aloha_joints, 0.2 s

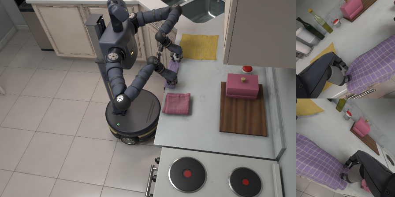R joints 77 65 -65 137 -119 88 -114, 446 -223 927, 2 -1 -100, 100 2 2, 10, tips 14 27 126, 16 61 125, 6 44 75, -10 40 66, -22 39 60. L joints 97 19 -88 122 61 -99 102, 441 -3 926, 1 0 -100, -100 -3 -1, 11, tips 15 -26 126, 16 -61 126, 7 -44 75, -10 -40 66, -21 -39 59. Torso joints 574. Base. Camera 710 -1360 2196, -24 60 -77, 96 24 -11
[1.701, 0.339, -1.539, 2.133, 1.072, -1.723, 1.773, 0.12, 0.015, -0.026, 0.126, 0.016, -0.061, 0.126, 0.007, -0.044, 0.075, -0.010, -0.040, 0.066, -0.021, -0.039, 0.059, 1.349, 1.140, -1.142, 2.384, -2.085, 1.543, -1.990, 0.10, 0.014, 0.027, 0.126, 0.016, 0.061, 0.125, 0.006, 0.044, 0.075, -0.010, 0.040, 0.066, -0.022, 0.039, 0.060, 0.574, 0.000, 0.000, 0.000]

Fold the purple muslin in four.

[1.693, 0.348, -1.548, 2.099, 1.054, -1.698, 1.737, 0.09, 0.016, -0.029, 0.125, 0.016, -0.061, 0.126, 0.007, -0.044, 0.075, -0.010, -0.040, 0.066, -0.021, -0.039, 0.059, 1.345, 1.116, -1.151, 2.340, -2.103, 1.531, -2.011, 0.08, 0.015, 0.030, 0.125, 0.016, 0.061, 0.125, 0.005, 0.044, 0.074, -0.010, 0.040, 0.066, -0.022, 0.039, 0.060, 0.574, 0.000, 0.000, 0.000]
